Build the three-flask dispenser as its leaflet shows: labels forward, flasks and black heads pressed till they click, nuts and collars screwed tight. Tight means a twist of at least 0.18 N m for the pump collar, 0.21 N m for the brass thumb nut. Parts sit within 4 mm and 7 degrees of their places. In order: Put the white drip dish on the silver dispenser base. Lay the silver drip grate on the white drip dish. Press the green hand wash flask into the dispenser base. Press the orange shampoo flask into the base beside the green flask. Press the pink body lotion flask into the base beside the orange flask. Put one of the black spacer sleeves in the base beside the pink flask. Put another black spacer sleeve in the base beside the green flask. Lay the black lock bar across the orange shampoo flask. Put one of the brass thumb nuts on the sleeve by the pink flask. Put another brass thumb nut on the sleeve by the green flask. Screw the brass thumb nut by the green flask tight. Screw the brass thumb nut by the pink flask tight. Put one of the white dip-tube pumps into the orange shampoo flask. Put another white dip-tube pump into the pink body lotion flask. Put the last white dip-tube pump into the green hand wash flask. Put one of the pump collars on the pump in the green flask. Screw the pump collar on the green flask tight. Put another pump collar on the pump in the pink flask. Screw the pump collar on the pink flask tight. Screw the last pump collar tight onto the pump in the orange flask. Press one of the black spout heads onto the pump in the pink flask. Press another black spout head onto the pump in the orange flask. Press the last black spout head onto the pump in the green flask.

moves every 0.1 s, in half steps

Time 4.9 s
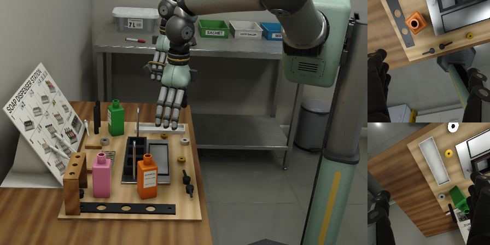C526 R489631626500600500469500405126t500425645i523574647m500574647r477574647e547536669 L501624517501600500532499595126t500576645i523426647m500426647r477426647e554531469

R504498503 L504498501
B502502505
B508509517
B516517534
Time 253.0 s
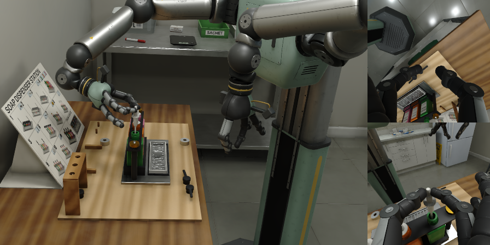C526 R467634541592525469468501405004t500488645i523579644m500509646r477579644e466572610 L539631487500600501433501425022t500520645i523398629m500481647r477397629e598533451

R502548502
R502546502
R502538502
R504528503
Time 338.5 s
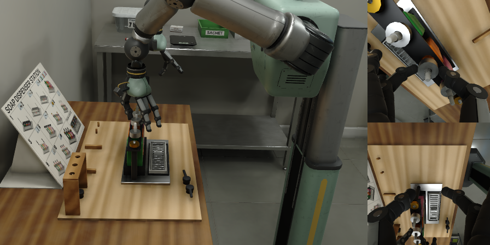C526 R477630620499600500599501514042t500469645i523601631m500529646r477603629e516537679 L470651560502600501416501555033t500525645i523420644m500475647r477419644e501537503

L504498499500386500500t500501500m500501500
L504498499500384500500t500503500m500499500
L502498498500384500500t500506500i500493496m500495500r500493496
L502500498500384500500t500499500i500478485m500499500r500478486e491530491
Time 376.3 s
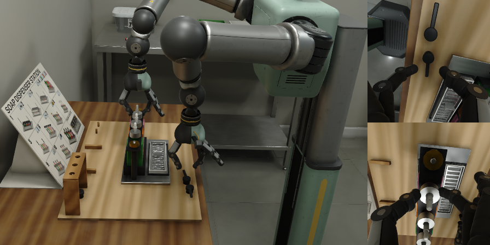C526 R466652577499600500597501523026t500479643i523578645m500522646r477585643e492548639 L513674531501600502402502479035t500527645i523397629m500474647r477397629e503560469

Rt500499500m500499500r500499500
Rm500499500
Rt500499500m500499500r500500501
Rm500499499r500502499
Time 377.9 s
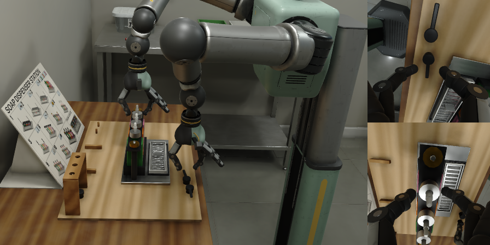C526 R467650576499600500597501523041t500470645i523602630m500528647r477601631e492547639 L514675530501600502402502479035t500527645i523397629m500474647r477397629e503560469

R505448507i500501499 L502528500
R510428514 L502536500500504500500
R521416535500502500500e529448540 L502538502
R536416560500504500500t500498500m500502500 L502534502t500499500m500502500e498538500
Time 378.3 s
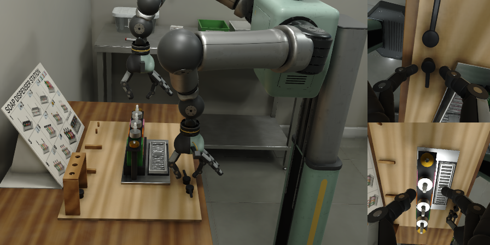C526 R470635581499600500598501522041t500470645i523602629m500529647r477602629e496539644 L513683530502600502402502481035t500527645i523397629m500475647r477397629e502566470

R551434584500506500500t500494500m500506500 L504522503t500495500m500505500e498530498
R558460601500506498500t500491500m500509500e555470595 L504512501e500516500
R563480610500506498500e563474596 L502506502t500495500m500505500e500506502
R564492606500506498500e565492596 Lt500495500m500505500e500504502
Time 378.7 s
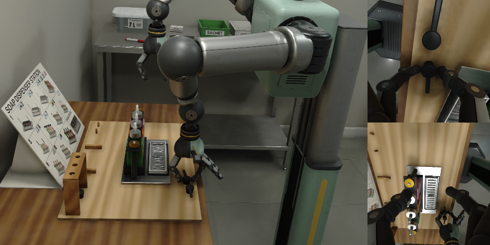C526 R482627603499600500598501518057t500462645i523602629m500536647r477603629e509531665 L514686531502600502402502481025t500522645i523397629m500480647r477397629e502570470

R559498597e562510590 Lt500495500m500505500
R549500582500504500500e554518572 Lt500492497i500502502m500514495r500502502
R536500560502504500500 Lt500483493i500506505m500527487r500505504
R521500535 Lt500475488i500506505m500537479r500506505
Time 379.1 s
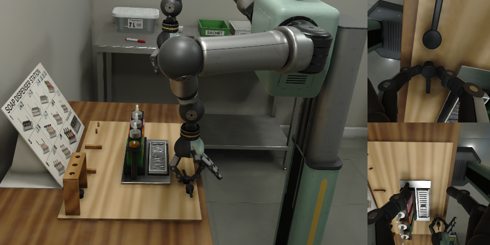C526 R491627619499600499599501515059t500461645i523602629m500537647r477603629e522534683 L514686531502600502402502481020t500520645i523401632m500482646r477401632e502571470

R510500514 Lt500476488i500506505m500535480r500506505
R504498501 Lt500475488i500506505m500536480r500506505
Li500507505r500506505
L502498498i500507505r500507505
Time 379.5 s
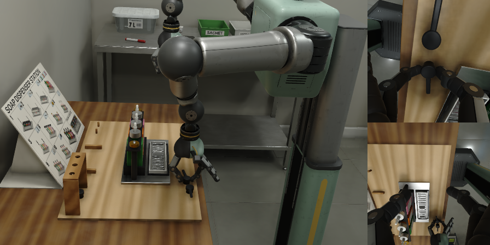C526 R492627620499600500599501515059t500461645i523602629m500537647r477603629e523535684 L514686531502600502402502481019t500519644i523408638m500482646r477407637e502571470

Li500507504
Li500507504
Lr500502501
Li500506503r500502501
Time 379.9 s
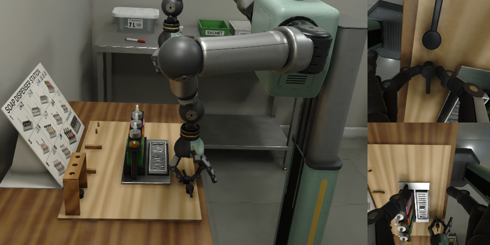C526 R492627620499600500599501515059t500461645i523602629m500537647r477603629e523535684 L514686531502600502402502481019t500519644i523416642m500482646r477412640e502570470

Lr500503502
Li500504502r500504502
Li500504502
R504498499
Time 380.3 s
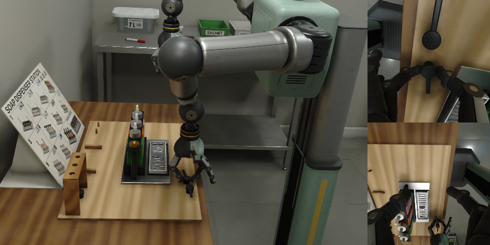C526 R492627620499600500599501515059t500461645i523602629m500537647r477603629e523535684 L514686531502600502402502481019t500519644i523421645m500482646r477416643e502570470

L502494500t500476489r500502501
L502484498r500503501
L497466504500506500500
L488444514500514500500r500503501
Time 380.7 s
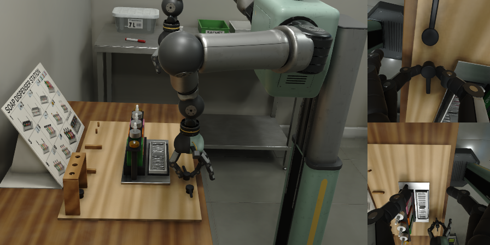C526 R492627620499600500599501515059t500461645i523602629m500537647r477603629e523535684 L513681531502600502401502484019t500519644i523422645m500482646r477420644e502568470

L473422531500530500500r500503501
L456406550498552500500
L440400566498568500500
L426398580500582500500e496416568
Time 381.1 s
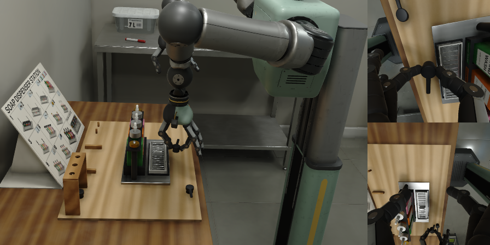C526 R492627620499600500599501515059t500461645i523602629m500537647r477603629e523535684 L502661543502600501404501526019t500519644i523422645m500482646r477422645e501553477

L421398586500588500500
R502498498 L421398586500590500500
L419406587502592500500
L419422585502592500500
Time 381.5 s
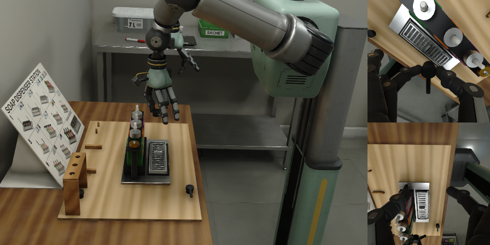C526 R492627620499600500599501515059t500461645i523602629m500537647r477603629e523535684 L484640562502600501441500581019t500519644i523422645m500482646r477422645e502537494

L426448578502586500500e508464596
L434474569500578502500
L450500551500560502500
L467514534502540502500
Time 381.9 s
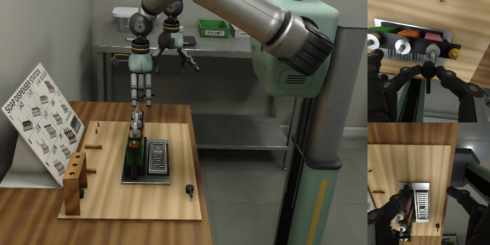C526 R492627621499600500599501515059t500461645i523602629m500537647r477603629e523535684 L471637577502600500489500599019t500519644i523422645m500482646r477422645e504532514

L484516516502522502500
L496508501
hold
hold
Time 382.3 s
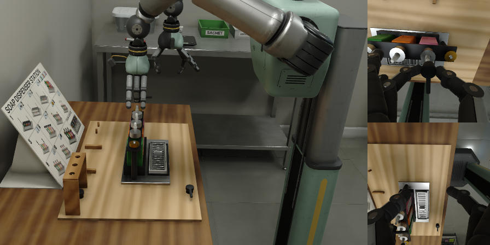C526 R492627620499600500599501515059t500461645i523602629m500537647r477603629e523535684 L469638578502600501495499600019t500519644i523422645m500482646r477422645e503534517

hold
hold
hold
L503498494
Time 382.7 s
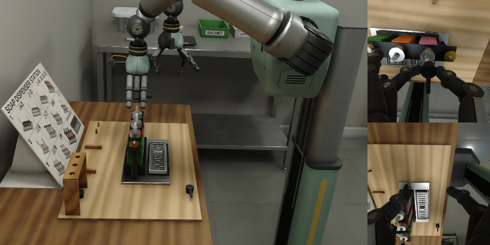C526 R492627620499600500599501515059t500461645i523602629m500537647r477603629e523535684 L469639578501600501495499600019t500519644i523422645m500482646r477422645e503534517

hold
hold
hold
hold
L504504499500502500500
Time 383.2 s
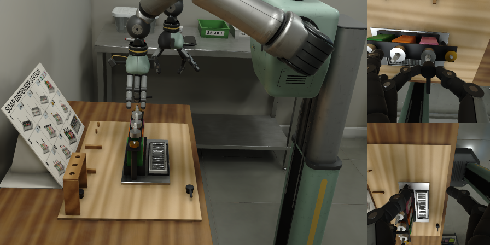C526 R492627620499600500599501515059t500461645i523602629m500537647r477603629e523535684 L469638578501600501495499600019t500519644i523422645m500482646r477422645e503534516

L504508499500504500500
L503514496498506500500
L503516496498506500500
L503512496
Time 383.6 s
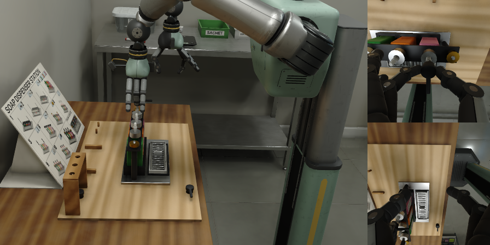C526 R492627620499600500599501515059t500461645i523602629m500537647r477603629e523535684 L469642577502600500499500600019t500519644i523422645m500482646r477422645e503535518

L503508496500502500500
hold
hold
hold
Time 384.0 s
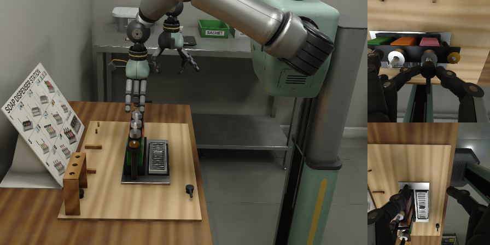C526 R492627620499600500599501515059t500461645i523602629m500537647r477603629e523535684 L469642577502600500500500600019t500519644i523422645m500482646r477422645e502536518

L502504498t500469484m500545470
L502506498t500468482m500547467
L505510497
L505514497
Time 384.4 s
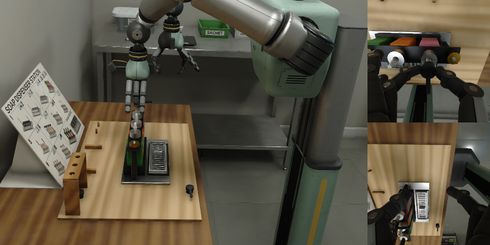C526 R492627620499600500599501515059t500461645i523602629m500537647r477603629e523535684 L469643577502600500500500600018t500518644i523422645m500482646r477422645e502536518

L503516496
L503518494
hold
hold
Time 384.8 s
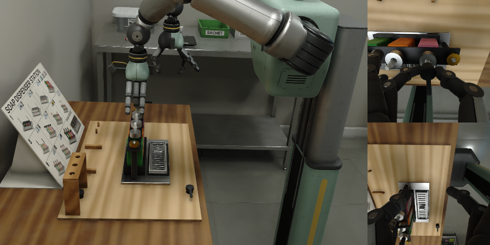C526 R492627621499600500599501515059t500461645i523602629m500537647r477603629e523535684 L469644578501600500500500600017t500517643i523422645m500483645r477422645e502537518

hold
L505506493t500465479m500551460
L505502493t500471484m500544471
Lt500489496m500517493
Lt500501500m500500501
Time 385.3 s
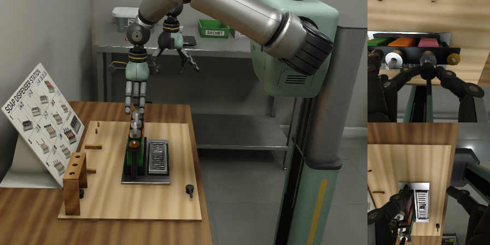C526 R492627620499600500599501515059t500461645i523602629m500537647r477603629e523535684 L469644578502600500500500600018t500519643i523422645m500483646r477422645e502537518

L505502493
Lm500499500
Lt500500499
L503496496
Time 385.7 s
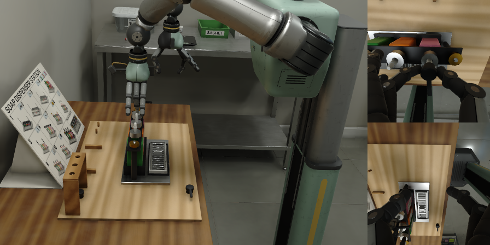C526 R492627620499600500599501515059t500461645i523602629m500537647r477603629e523535684 L469645577502600500500500600021t500521643i523422645m500482646r477422645e502537518

L502486498
L502476498t500499500
L502468498
L504466499502500500500t500498500
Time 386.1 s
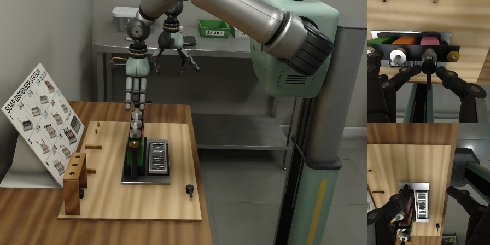C526 R492627620499600500599501515059t500461645i523602629m500537647r477603629e523535684 L469639577502600500500500600022t500520643i523422645m500481646r477422645e503534517

L503472496t500499500i500498499m500500499r500498499
L503480496t500502502i500475484m500500501r500475484
L503488496t500499502m500503501
L502494498502500498500m500503501
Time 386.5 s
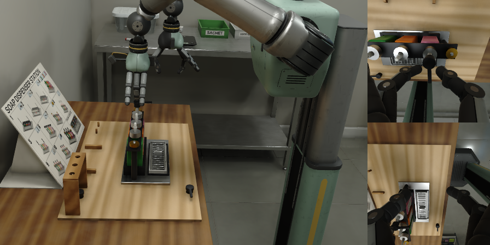C526 R492627620499600500599501515059t500461645i523602629m500537647r477603629e523535684 L469636577502600500500500600021t500520645i523401632m500482647r477401632e504532516

Lt500496500m500505500
L503500496500500500500t500495500m500505500
L503502496t500495500m500505500
Lt500495500m500505500
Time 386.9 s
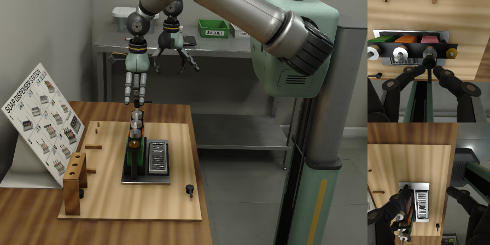C526 R492627620499600500599501515059t500461645i523602629m500537647r477603629e523535684 L469636577502600501500499600010t500516645i523398629m500488647r477397629e504532516

L502502498t500495500m500505500
L502504498t500495500m500505500
L502504498t500495500m500505500
L502504498t500495500m500505500
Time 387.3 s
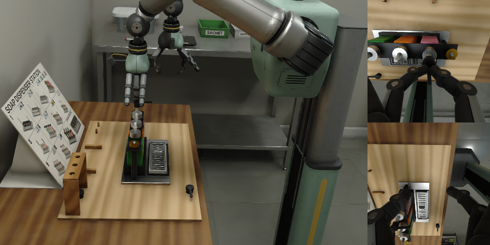C526 R492627620499600500599501515059t500461645i523602629m500537647r477603629e523535684 L469637577502600501500499600000t500510645i523398629m500493647r477397629e504533516

L503504496t500495500
L505506497t500495498i500501501m500509496r500501501
L503510496t500489495i500506505m500518491r500506505
L503514496t500495498m500508496
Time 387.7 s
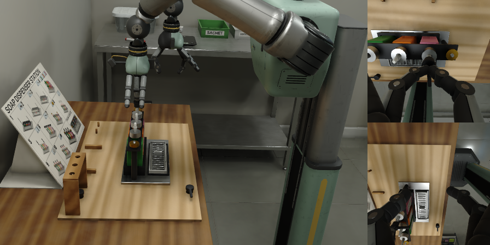C526 R492627620499600500599501515059t500461645i523602629m500537647r477603629e523535684 L469639577502600501500499600000t500508645i523401632m500495647r477400632e503534516

L503520494t500497499i500506505m500506498r500506505
L503524494t500490495i500506504m500517492r500506505
L503528492t500473484m500538472r500506505
L503530492t500461469i500505503m500551447
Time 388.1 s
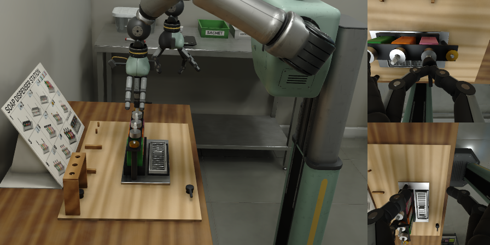C526 R492627620499600500599501515059t500461645i523602629m500537647r477603629e522535684 L469640577501600502500498600000t500508644i523408637m500497645r477407637e503534516

L501530492t500459466i500507504m500551442
Li500507504r500502501
Li500507504r500502501
Li500507504
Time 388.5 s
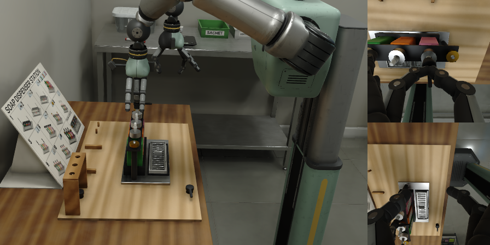C526 R492627620499600500599501515059t500461645i523602629m500537647r477603629e522535684 L469641577502600502500498600000t500506643i523416642m500497645r477410639e502535516

Lt500461468i500506503m500552443r500504503
Li500506503r500505503
L503520492r500504502
L503514492r500501500
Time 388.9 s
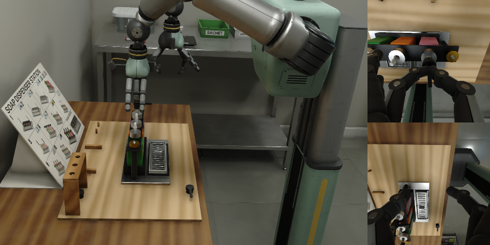C526 R492627620499600500599501515059t500461645i523602629m500537647r477603629e522535684 L469641577502600502500498600000t500506643i523422645m500497645r477415642e502535516

L503508492m500551444r500499500
L503496492t500472480i500494497m500541464r500495497
L503482494t500496496i500486492m500511492r500490493
L504468499t500516501i500482489m500484501
